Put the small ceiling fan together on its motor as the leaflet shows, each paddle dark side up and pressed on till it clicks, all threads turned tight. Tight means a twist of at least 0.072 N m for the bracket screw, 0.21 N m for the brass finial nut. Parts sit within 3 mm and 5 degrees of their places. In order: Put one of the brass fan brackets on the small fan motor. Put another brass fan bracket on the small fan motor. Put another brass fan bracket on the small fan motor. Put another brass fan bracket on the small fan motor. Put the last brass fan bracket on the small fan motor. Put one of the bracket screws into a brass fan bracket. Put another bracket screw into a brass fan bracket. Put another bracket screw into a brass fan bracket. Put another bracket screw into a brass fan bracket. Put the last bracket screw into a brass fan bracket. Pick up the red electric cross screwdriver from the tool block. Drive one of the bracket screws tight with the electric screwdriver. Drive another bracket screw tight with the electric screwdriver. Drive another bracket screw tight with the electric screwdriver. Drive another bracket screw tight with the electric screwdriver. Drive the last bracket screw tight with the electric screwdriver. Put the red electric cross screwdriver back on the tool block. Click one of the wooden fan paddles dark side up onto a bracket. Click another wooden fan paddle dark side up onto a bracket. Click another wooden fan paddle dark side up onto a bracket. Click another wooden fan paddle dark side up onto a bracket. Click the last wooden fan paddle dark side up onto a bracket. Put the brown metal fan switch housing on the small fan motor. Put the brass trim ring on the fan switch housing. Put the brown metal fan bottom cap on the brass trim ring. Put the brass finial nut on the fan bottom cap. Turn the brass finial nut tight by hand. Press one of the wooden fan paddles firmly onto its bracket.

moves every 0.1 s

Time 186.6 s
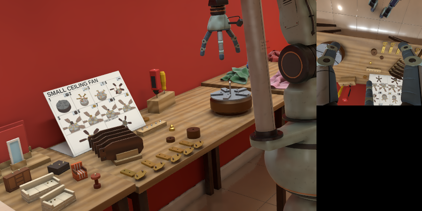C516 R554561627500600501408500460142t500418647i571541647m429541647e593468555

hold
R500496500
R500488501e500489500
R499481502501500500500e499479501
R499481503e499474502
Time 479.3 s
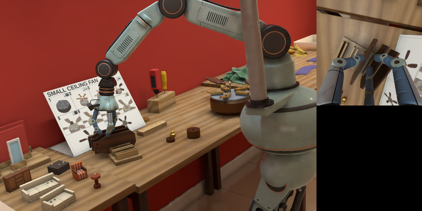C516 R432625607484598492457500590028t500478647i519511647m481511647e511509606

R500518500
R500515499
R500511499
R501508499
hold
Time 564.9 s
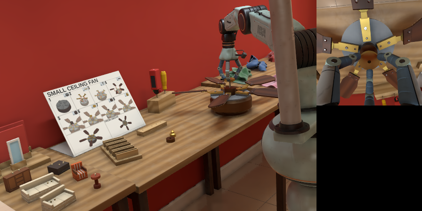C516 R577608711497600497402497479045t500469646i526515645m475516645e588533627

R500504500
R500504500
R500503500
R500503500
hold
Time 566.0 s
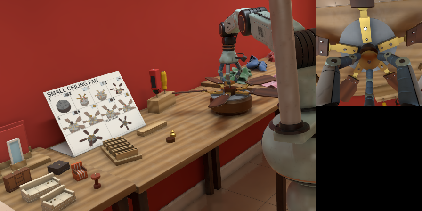C516 R577612711497600498402497479045t500469646i526515645m475516645e588535628

R500512500
R500509500
R500507500
hold
hold
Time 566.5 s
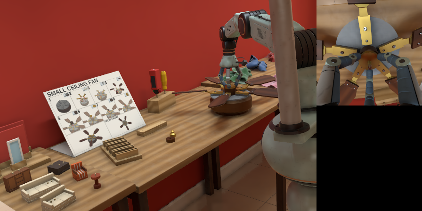C516 R577617711497600497402497479045t500469646i526515645m475516645e588537628

hold
Rt500506498i492496497m508496497
Rt500502499i497499499m503499499
Rt500499500i501500500m499501500
Rt500497500i503501500m497502500
Rt500495500i504502500m496502500
Rt500493501i506504501m493503501
Rt500495501
Ri504502501
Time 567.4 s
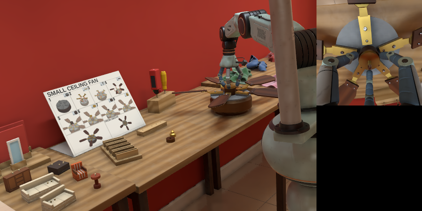C516 R577617711497600498402497479060t500461646i532519646m468519646e588537628

hold
hold
R500495500
R500489500
R500484500
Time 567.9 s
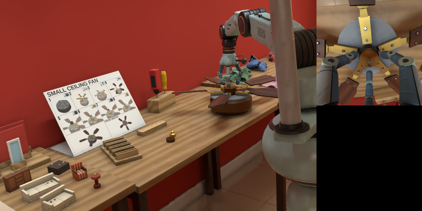C516 R577613711497600498402497479062t500461647i534519647m466520646e588536628

R500482500
R500484500
R500487500
R500493500
hold
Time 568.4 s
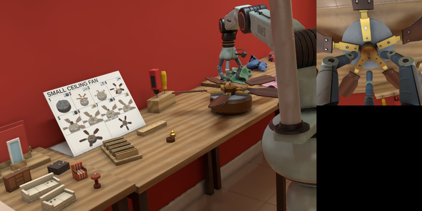C516 R577607712497600498402497479062t500461647i534519647m466520646e588532627

hold
hold
hold
R490496497500499500500t500502500i497499500m502498500
R479493493500499499500t500506499i493496499m507495499
R466491488500499499500t500502500i497499500m502498500
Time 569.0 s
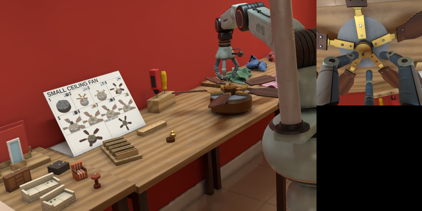C516 R571605709498600498402498478054t500464646i530517646m470517646e586530626

R456491484500498499500t500507498i492496498m508496498
R450493479500497499500t500500501i501501500m499501500
R446496474500497499500m498501501
R446499470500498499500t500497501i504502501
R448502467500498500500t500499500
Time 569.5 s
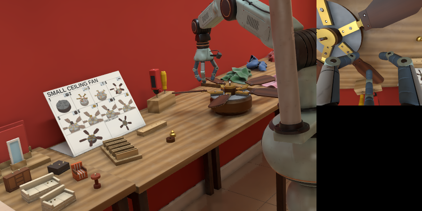C516 R542603696500600498403499474055t500465647i530518646m469517647e571517619

R451505464500497500500
R454508462500497499500
R456512459500497499500
R458514457500497500500
R462516456500497500500
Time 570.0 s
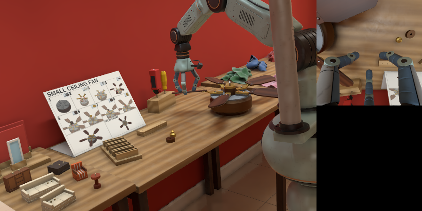C516 R520608676501600499405501469055t500464647i531518646m469517647e558508608

R465519454500497500500
R468521453500497500500
R472524452500496501500
R475527450500496501500
R478528451500497500500
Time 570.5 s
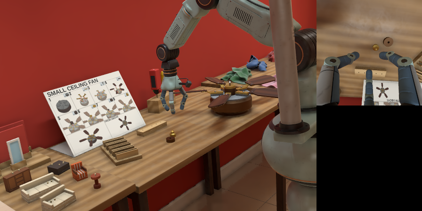C516 R502622647501600500407501462055t500464647i531518646m469517647e547504597

R482528455500497500500
R486528460500497501500
R490524469
R494517480500499500500
R497509490
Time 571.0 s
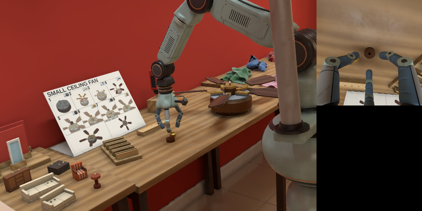C516 R496634631501600500409501459055t500464647i531518646m469517647e539506591

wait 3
R500500500
hold
hold
R500505500
R499511501
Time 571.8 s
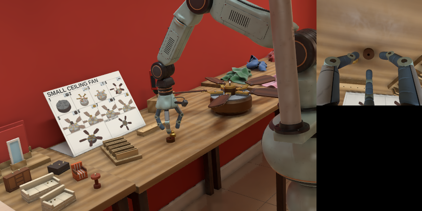C516 R496636630501600500409501459055t500464647i531518646m469517647e538507591

R499517502500500501500
R499520502
R499520502
R500517501
R500512500
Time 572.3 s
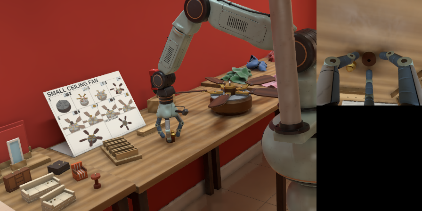C516 R496646631500600500409500459055t500464647i531518646m469517647e536515594

R500507500
R500503500
hold
R500501500
hold
Rt500506500i495497500m505497500
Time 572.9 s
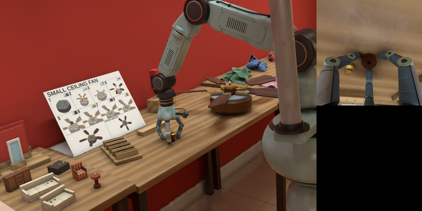C516 R496647631500600500409500459055t500465647i531518646m470517647e536516594

Rt500502500i499499500m502499500
Rt500505498i494496498m507496498
Rt500509497i489493496m513493496
Rt500512496i486492495m515492494
Rt500509498m511494496
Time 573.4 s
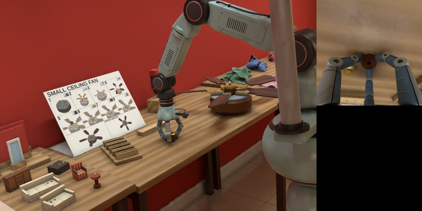C516 R496647631500600500409500459032t500475644i521512644m480512644e536516594

Rt500507498i491495497m509495497
hold
Rt500507498i492496498
R500499500
R500494501
